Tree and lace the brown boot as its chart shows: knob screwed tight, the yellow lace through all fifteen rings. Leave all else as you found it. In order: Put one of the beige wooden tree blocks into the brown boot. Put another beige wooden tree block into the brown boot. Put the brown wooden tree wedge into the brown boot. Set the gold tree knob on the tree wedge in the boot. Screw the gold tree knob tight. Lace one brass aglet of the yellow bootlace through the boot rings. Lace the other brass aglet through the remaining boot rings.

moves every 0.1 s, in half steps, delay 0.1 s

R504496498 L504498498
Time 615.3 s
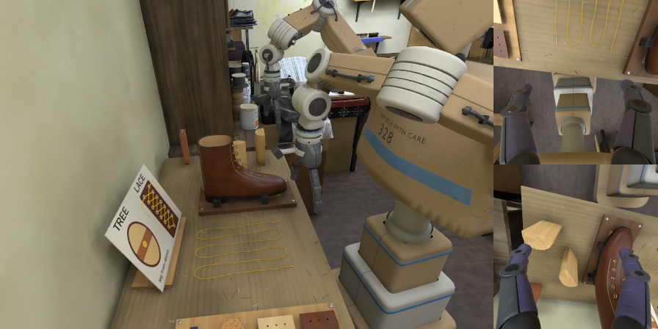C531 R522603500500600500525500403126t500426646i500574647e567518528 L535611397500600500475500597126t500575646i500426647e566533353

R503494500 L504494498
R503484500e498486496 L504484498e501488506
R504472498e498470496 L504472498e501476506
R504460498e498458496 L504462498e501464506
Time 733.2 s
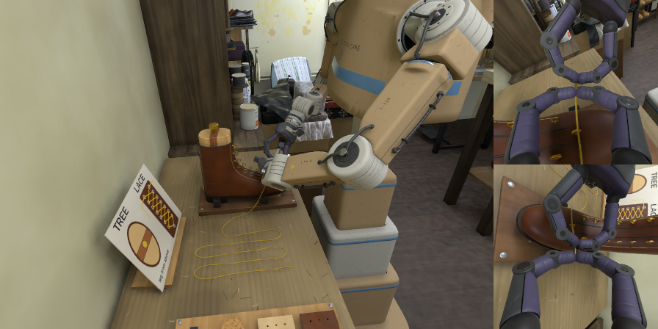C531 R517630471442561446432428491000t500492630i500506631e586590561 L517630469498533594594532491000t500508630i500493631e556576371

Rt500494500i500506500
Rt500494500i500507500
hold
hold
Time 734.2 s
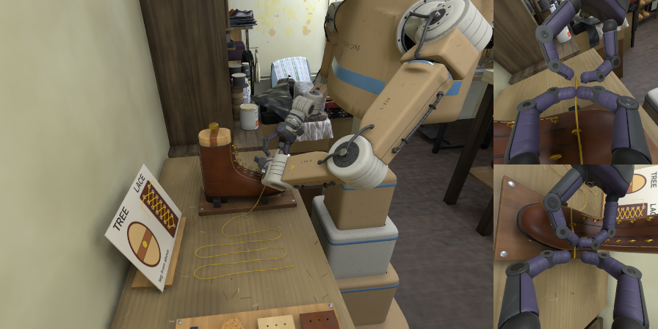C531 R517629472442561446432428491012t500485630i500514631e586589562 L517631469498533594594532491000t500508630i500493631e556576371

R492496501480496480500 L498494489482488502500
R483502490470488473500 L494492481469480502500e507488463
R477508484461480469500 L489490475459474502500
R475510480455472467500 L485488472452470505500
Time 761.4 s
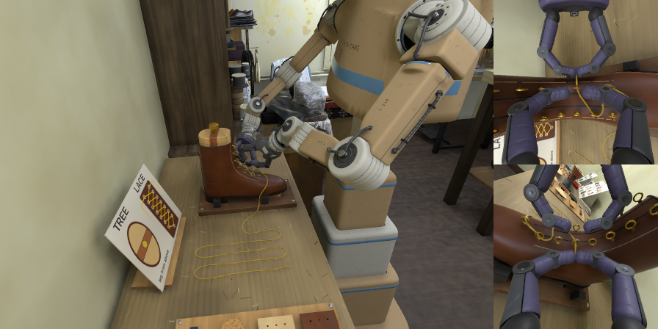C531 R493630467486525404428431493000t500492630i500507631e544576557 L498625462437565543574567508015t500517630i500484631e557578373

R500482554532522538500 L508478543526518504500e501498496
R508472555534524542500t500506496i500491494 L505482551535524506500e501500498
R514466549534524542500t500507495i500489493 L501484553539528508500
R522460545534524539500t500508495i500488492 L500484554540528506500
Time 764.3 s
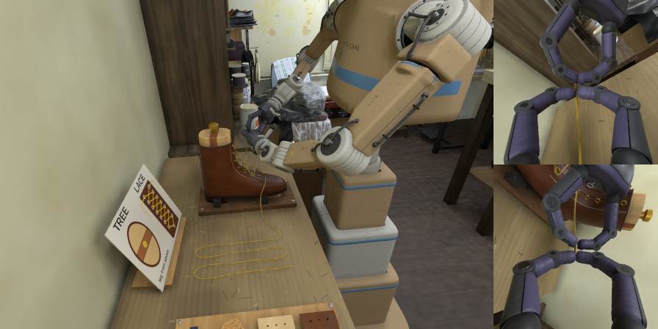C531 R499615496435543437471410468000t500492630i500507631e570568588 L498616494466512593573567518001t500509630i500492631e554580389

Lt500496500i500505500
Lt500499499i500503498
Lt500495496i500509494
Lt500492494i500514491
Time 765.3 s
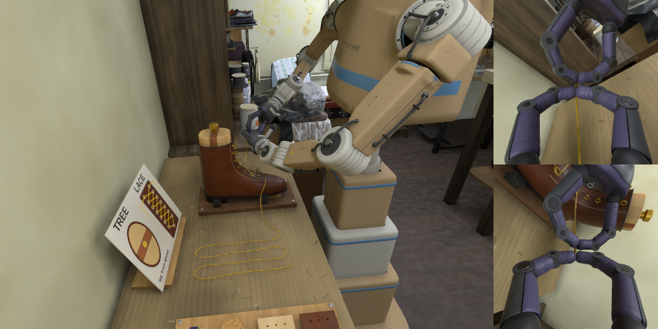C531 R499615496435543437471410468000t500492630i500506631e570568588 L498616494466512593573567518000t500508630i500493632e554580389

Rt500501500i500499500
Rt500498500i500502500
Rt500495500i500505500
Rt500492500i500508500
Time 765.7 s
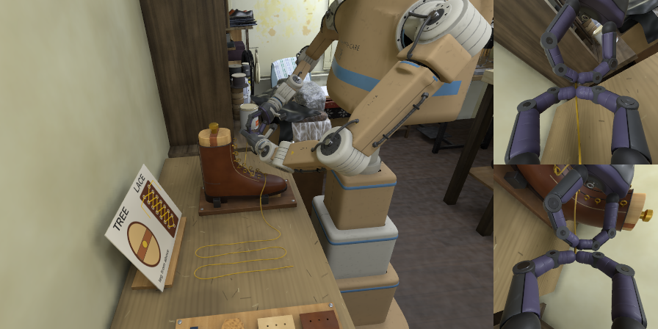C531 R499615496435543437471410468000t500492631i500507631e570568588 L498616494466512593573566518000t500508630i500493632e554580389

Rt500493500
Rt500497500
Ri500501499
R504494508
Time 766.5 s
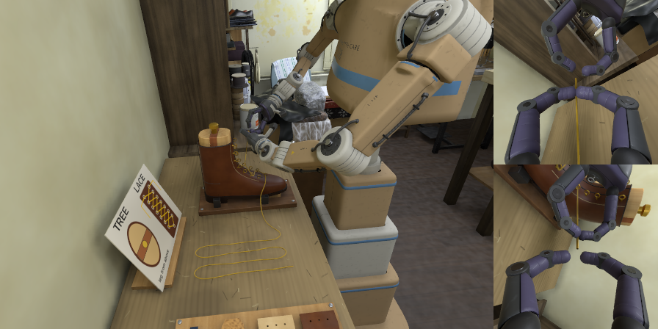C531 R499613501435543437471410468012t500485631i500514630e571564591 L498614495466510594572566519000t500508630i500493632e554580389

R509518519493500485500 L508430520534498497500
R506516502488498476500 L508406520541496498500
R504514481483496468500 L505394513547496497500
R505512466483496466500 L503390502547496497500t500493495i500512492e513510517
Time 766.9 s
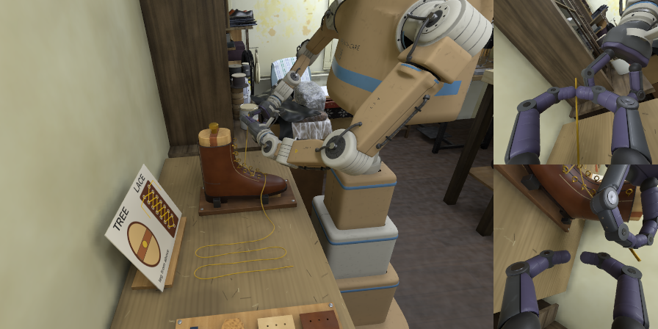C531 R501618504442547434459412474012t500485631i500514630e571561593 L499597499464486592574557537000t500508630i500493632e558582392

R502510462482496463500 L504388491543496499500t500492495i500514491
R503508458481494462500 L504388481541496498500t500491494i500515490
R504510461482494463500 L503392472538498498500t500490493i500517488
R505510462481496462500 L501390464538498498500t500488492i500519487
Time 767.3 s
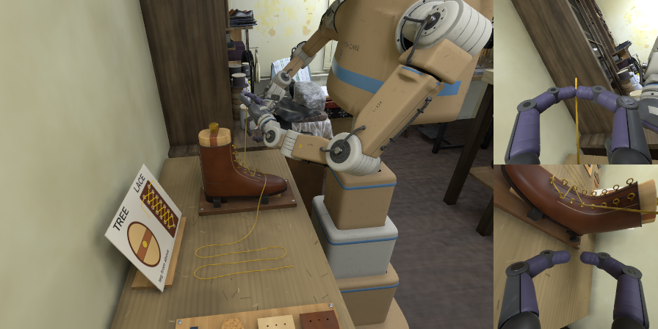C531 R501621495458551425437424484012t500485631i500514630e565563589 L499573497461460583574540554000t500508630i500493632e561585394

R505510462481496462500 L500392456536496498500i500519486
R504510464483494466500 L499398450533496499500
R503508468487496471500 L498400444533498499500e503500492
R502506477489498477500 L497404439530498499500
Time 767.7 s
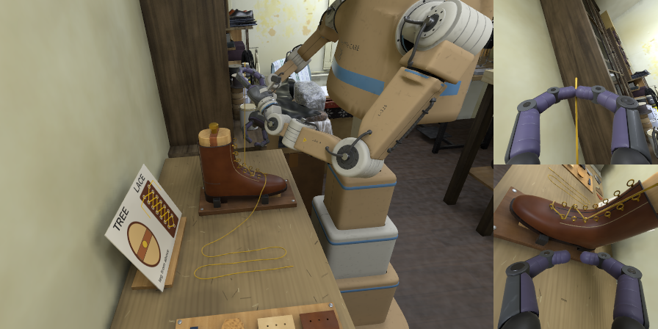C531 R502623487474549417419442491012t500485631i500514630e558567583 L498550487458441569573524564000t500507631i500493632e564587393

R502502484493498485500 L498404434528498498500
R504500491496498492500 L497410432527498500500
L496412430526498499500
L495412428526498499500
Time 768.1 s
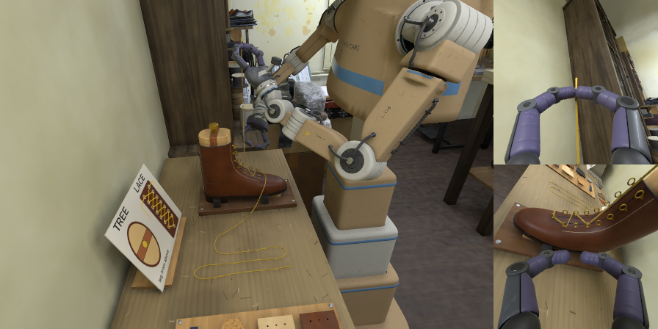C531 R502624485480547414414450493012t500485631i500514630e555569580 L497530472457429555572509568000t500507631i500493632e565587390

L496414423523498499500
R501498498 L496416420520498500500e488492482
L495414418520498500500e484490481
L494416422520498500500e481488486
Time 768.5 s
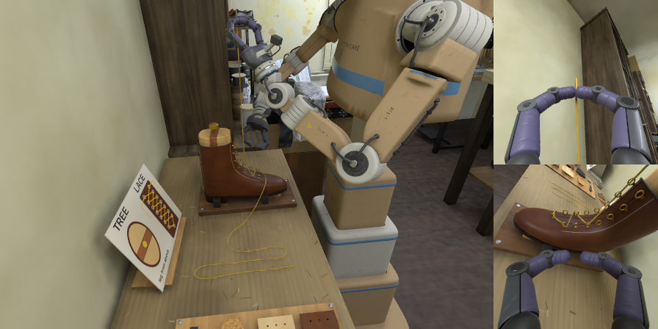C531 R502625485480547414414450493012t500485631i500514630e555569579 L495511455455422543572497570000t500507631i500493632e564586386

L495416425517498500500
L496412423514498501500
L498410424513498499500
L497408432511498498500
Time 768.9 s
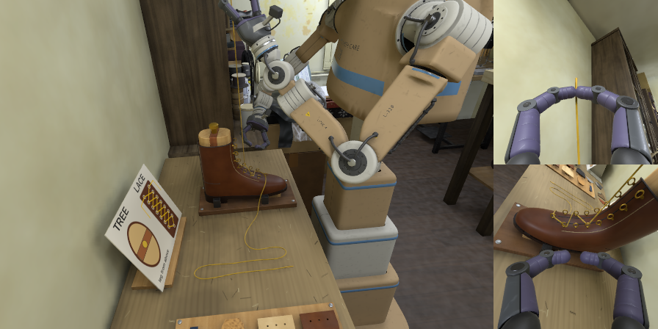C531 R502625485480547414414450493012t500485631i500514630e555569579 L493493439454417533571488570000t500507631i500493632e560583382

L498404437510498500500
L499404447507498500500
L500410458
L501426471503500500500e460454484
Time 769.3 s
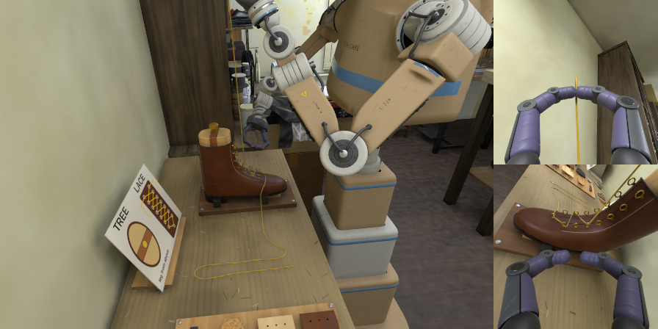C531 R502625484480547414414450493012t500485631i500514630e555569579 L492473426454416528570484570000t500507631i500493632e551575379

L503450482
L504480484497496500500
L505510476490492500500
L505540459480484500500
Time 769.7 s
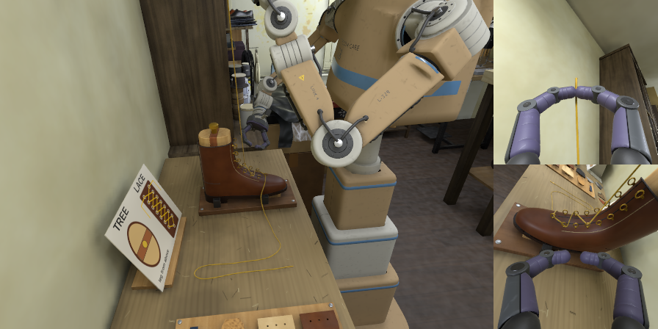C531 R502625485480547414414450493012t500485631i500514630e555569579 L492465422453416528569485571000t500507631i500493632e545568376

L505564435469476502500
L506582423462472502500t500491494i500515490
L507600419454468502500t500492495i500513492
L505612427453470501500t500491494i500515490
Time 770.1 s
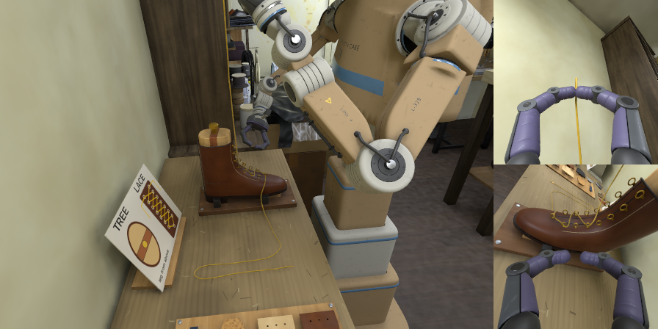C531 R502625484480547414414450493012t500485631i500514630e555569579 L492481409447424539554505584000t500508631i500493632e559570356

L505624442454476502500t500490493i500516489
L505636459456482500500t500489492i500518487e596478441
L504644478460488498500t500488491i500519486e575478460
L501648491462494498500
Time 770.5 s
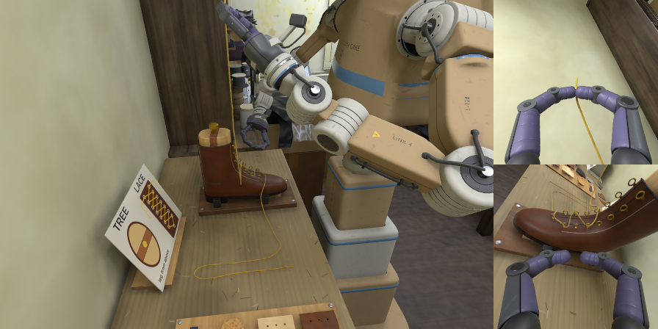C531 R502625484480547414414450493012t500485631i500514630e555569579 L493510398440440553540534585000t500507631i500494632e583567338

L503650500464496496500
L502650504465496494500
L504650505465498494500
L505648504464498496500
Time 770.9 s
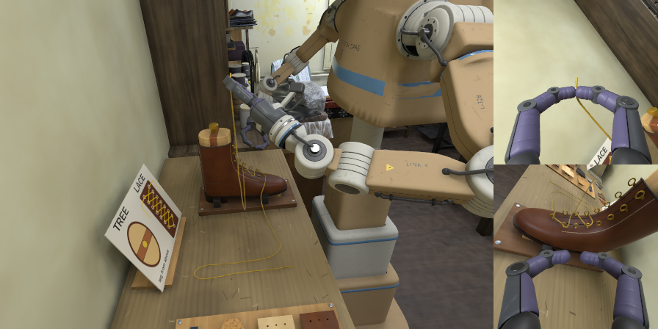C531 R502625484480547414414450493012t500485631i500514630e555569579 L493544398436458565539555574000t500507631i500494632e593565335

L505650504464498496500
L504650508465498494500
L502642514465500494500
R500496493502502504500 L500632527464504496500
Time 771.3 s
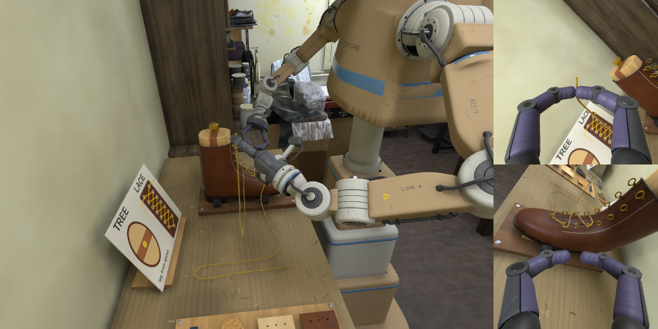C531 R502625484480547414414450493012t500485631i500514630e555569579 L493578399435478572540571558000t500507631i500494632e594567337

R498494479506506512500 L497622545465510497500
R496494460509512521500 L497606559468514497500
R492492443514518532500 L494592570470518498500
R490488431515520538500 L492578576471522499500
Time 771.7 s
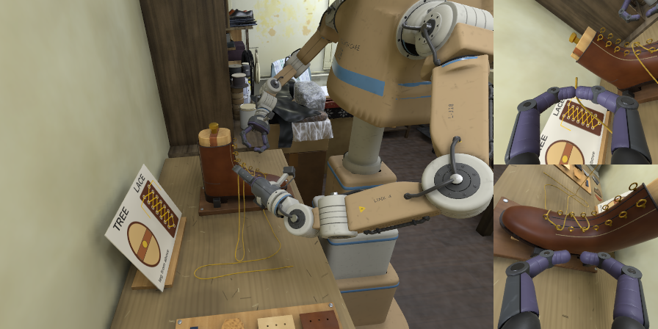C531 R501624478469549418420440495012t500485631i500514630e556571578 L493604410441497580544582536000t500507631i500494632e585572342

R491486427516522539500e516552440 L492570580473522500500
R490488424518524540500e520556424 L492564583476522500500
R490490429518524540500 L492554580478520499500
R488494437515520533500 L495540573483514500500
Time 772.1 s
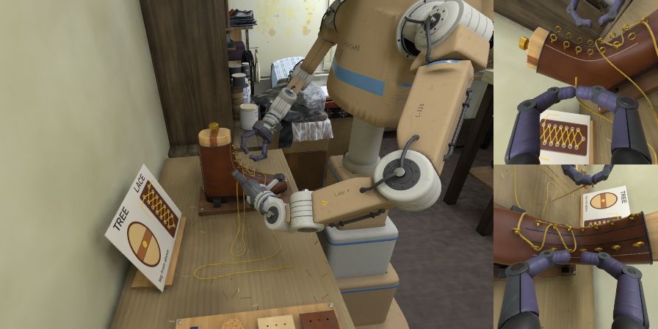C531 R497622462443545431440420497012t500485631i500514630e559582565 L491620427455512588547587513000t500507630i500493632e571575352

R485502452511512523500 L497520559490508500500
R483506466505508513500 L499506549496504499500t500490493i500517488
R483506476 L499500539i500516489
R488504486 L500496527498500499500t500494496i500511493
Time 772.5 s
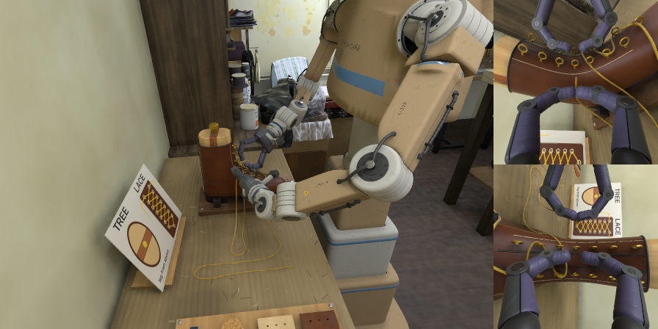C531 R493623452432541440452413496012t500485631i500514630e562589549 L490625440460517590548588504000t500507630i500494632e563576361

R494500495
hold
Rt500501499 L503498500
hold
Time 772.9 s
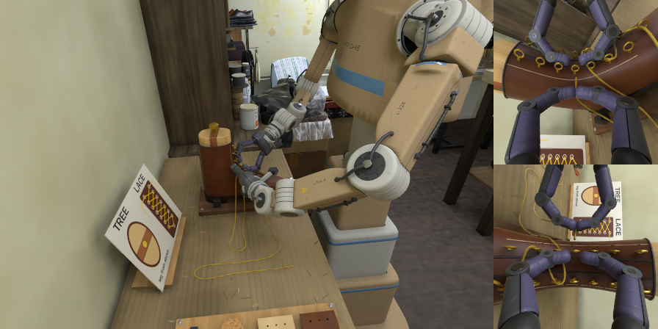C531 R491623451431541440452412496012t500485630i500514630e562589546 L490625442460518590548588504000t500508631i500494632e562576362

hold
hold
hold
hold
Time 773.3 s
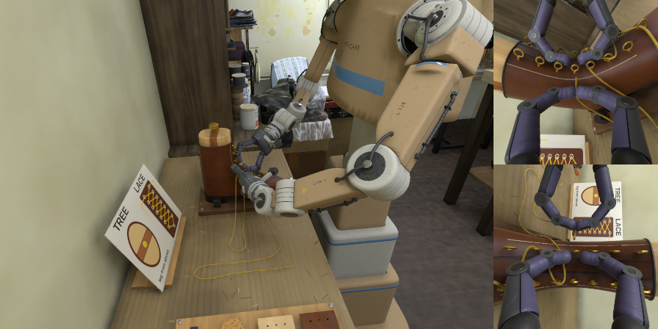C531 R491623451431541440452412496011t500486630i500514630e562589546 L490625442460518590548588504000t500508631i500494632e562577362

hold
hold
hold
hold
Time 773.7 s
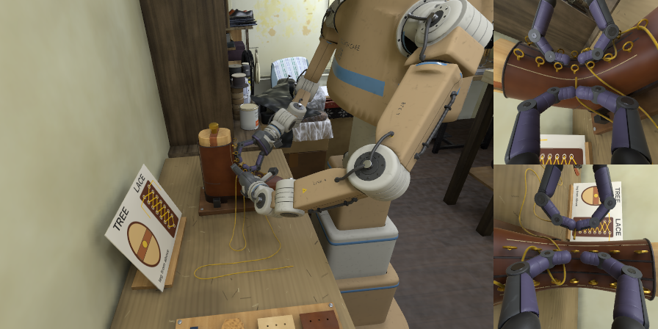C531 R491623451431541440452412496011t500486630i500514630e562589546 L490625442460518590548588504000t500508631i500494632e562577362

hold
hold
hold
L502496504500498500500
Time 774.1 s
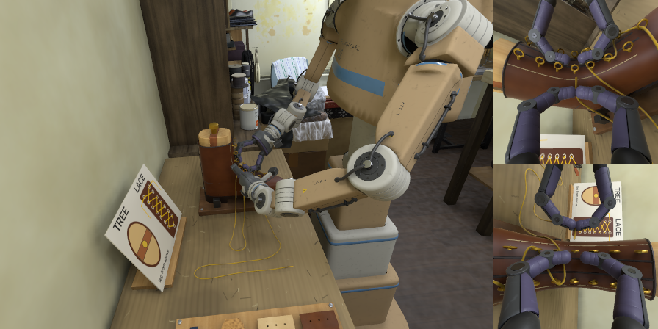C531 R491623451431541440452412496011t500486630i500514630e562589546 L490625442460518590548588504000t500508631i500494632e562577362

R502498501500496500500 L503496512498490499500e511504495
R503498502497494500500 L506494519498484499500
R503498502497494500500 L506494516498488499500
R502498504497494500500 L503494510
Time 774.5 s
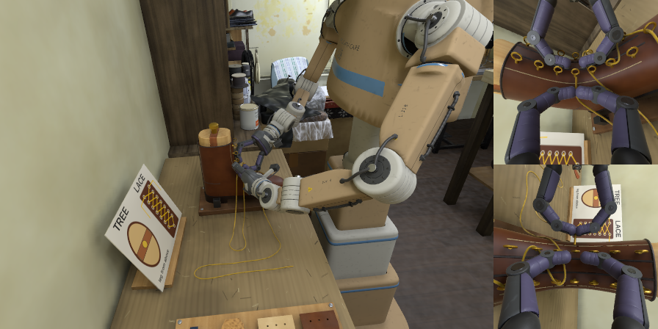C531 R492624451433540438452412496011t500486630i500514630e561589547 L490625444454519587549587507000t500508631i500494632e565578361

R500498503497494500500 L501496508500498500500
R499500502497494500500 L502496511
R502498501 L505494513
L507494517
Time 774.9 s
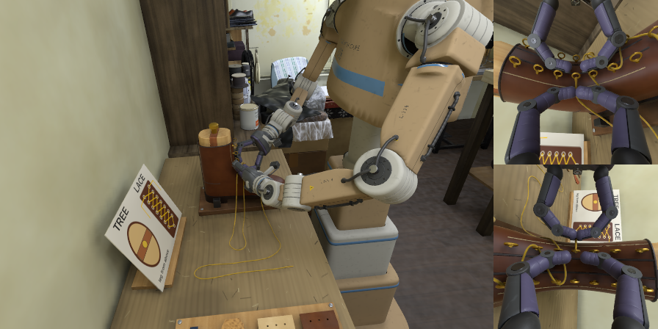C531 R491624451435539434452412495011t500486630i500514630e560588549 L490624446452519586549587507000t500508631i500494632e566579362

Rt500499501 L507494517
L507494515
hold
hold
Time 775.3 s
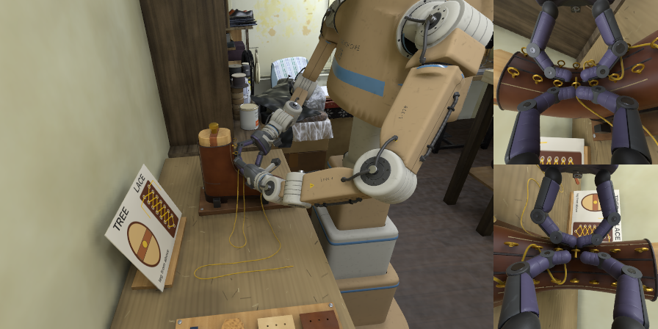C531 R491624451435539434452412495011t500486630i500514630e560588549 L491624449452519586549587507000t500508631i500494632e566579363

L502498501
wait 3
Rt500502500i500498500
Rt500505500i500495500
Rt500505500
Rt500504500i500495500
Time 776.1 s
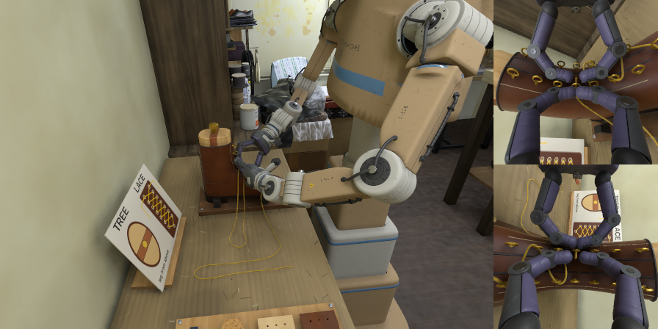C531 R492624451436539434452412495006t500488630i500511630e560588549 L491624449452519586549587507000t500508631i500494632e566579363

Rt500504500i500495500
Rt500504500i500495500
Rt500504500i500495500
Rt500500499i500498499
